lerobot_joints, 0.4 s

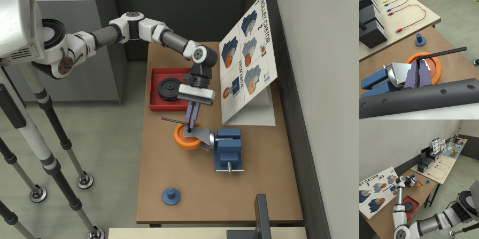R joints -41 73 81 108 57 72 -118, 616 -262 134, -43 -71 -56, -84 54 -4, 5. Torso joints 644. Camera 425 -947 1150, 13 57 -81, 97 -26 -3
{"j1.pos": -40.6, "j2.pos": 73.2, "j3.pos": 81.2, "j4.pos": 107.6, "j5.pos": 56.7, "j6.pos": 71.7, "j7.pos": -117.8, "grip.pos": 5, "t1.pos": 643.8}

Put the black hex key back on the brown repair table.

{"j1.pos": -26.5, "j2.pos": 82.7, "j3.pos": 77.9, "j4.pos": 94.6, "j5.pos": 53.1, "j6.pos": 86.9, "j7.pos": -107.3, "grip.pos": 0, "t1.pos": 643.8}
